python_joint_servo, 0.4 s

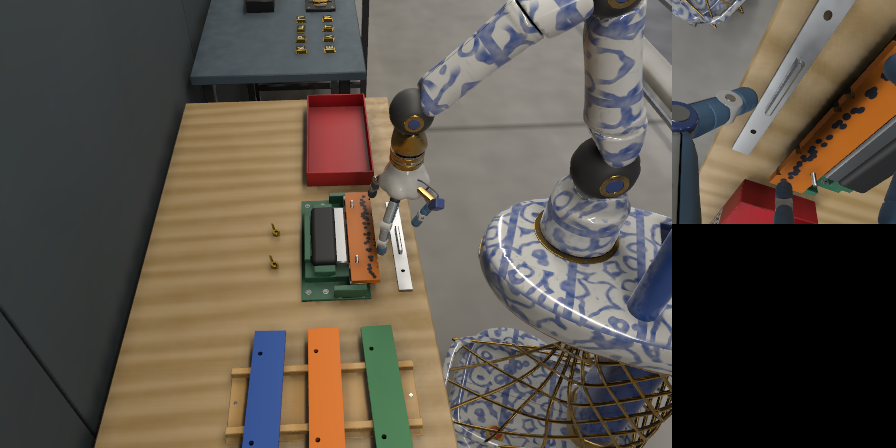R joints -20 11 0 126 -1 43 -3, 390 117 67, 1 0 -100, 92 39 1, 121, tips 0 -32 146, 73 42 142, -78 45 140. Torso joints 522. Base. Camera 237 869 822, 25 -66 -71, -94 -35 -1
arm.servo_j([-0.344, 0.185, 0.002, 2.192, -0.011, 0.756, -0.049])
arm.gripper.move(0.121)
arm.move_thumb(0.000, -0.032, 0.146)
arm.move_index(0.073, 0.042, 0.142)
arm.move_middle(-0.078, 0.045, 0.140)
torso.move(0.522)
base.move(0.000, 0.000, 0.000)

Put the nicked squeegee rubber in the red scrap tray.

arm.servo_j([-0.354, 0.311, 0.010, 1.970, -0.008, 0.932, -0.034])
arm.gripper.move(0.130)
arm.move_thumb(0.000, -0.030, 0.145)
arm.move_index(0.080, 0.046, 0.139)
arm.move_middle(-0.084, 0.049, 0.138)
